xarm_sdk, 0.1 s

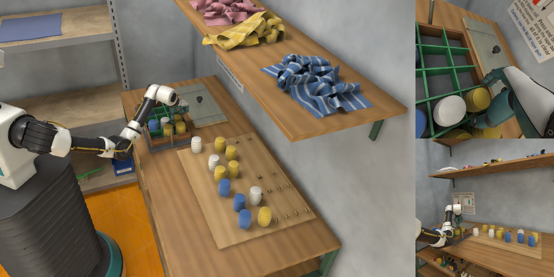R 632 -386 83, -1 0 -100, 100 -2 -1, 76, tips 15 1 125, 24 92 126, 6 92 126, -10 41 65, -21 39 59. Base. Camera -552 -1086 1116, 69 31 -65, 41 -91 0
arm.set_servo_cartesian([632.5, -385.7, 83.2, -179.3, -0.3, 89.0])
arm.set_gripper_position(671)
arm.move_thumb(15.4, 1.4, 124.8)
arm.move_index(24.0, 92.1, 125.7)
arm.move_middle(6.3, 92.3, 125.7)
arm.move_ring(-10.0, 41.2, 64.7)
arm.move_little(-21.3, 39.2, 59.3)
base.move(0.0, 0.0, 0.0)

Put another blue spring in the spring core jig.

arm.set_servo_cartesian([623.0, -402.7, 112.2, -179.3, -0.3, 88.5])
arm.set_gripper_position(672)
arm.move_thumb(15.5, 1.6, 124.8)
arm.move_index(23.9, 92.8, 125.6)
arm.move_middle(6.2, 93.0, 125.6)
arm.move_ring(-9.9, 41.0, 65.2)
arm.move_little(-20.6, 38.8, 59.7)
base.move(-0.1, 0.1, 0.0)
